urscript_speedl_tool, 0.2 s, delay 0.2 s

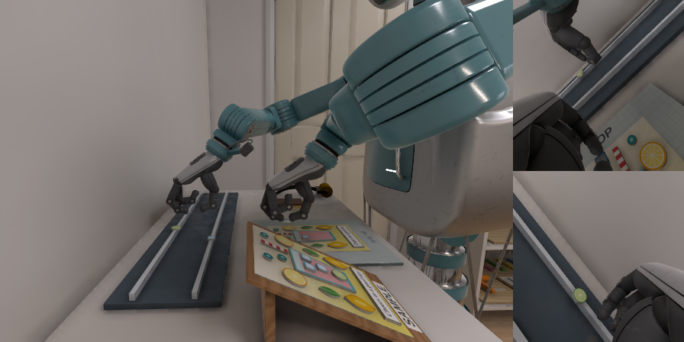R -137 196 578, 1 100 -1, -97 1 -25, 11, tips 18 28 107, 18 66 108, 7 43 74. L 57 198 523, -1 100 0, 100 1 3, 3, tips 18 -33 107, 19 -58 108, 6 -45 63. Base. Camera 234, 0 17 99, 100 1 0

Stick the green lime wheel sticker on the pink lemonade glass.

speedl(in_tool([0.033, 0.045, 0.010, -0.01, 0.00, 0.34]), a=5) # right
rq_move(225) # right
set_thumb([0.000, 0.000, 0.000]) # right
set_index([0.000, 0.000, 0.000]) # right
set_middle([0.000, 0.000, 0.000]) # right
speedl(in_tool([0.009, 0.044, 0.025, 0.00, 0.00, 0.00]), a=5) # left
rq_move(255) # left
set_thumb([0.000, 0.000, 0.000]) # left
set_index([0.000, 0.000, 0.000]) # left
set_middle([0.000, 0.000, 0.000]) # left
set_base([0.000, 0.000, 0.00])
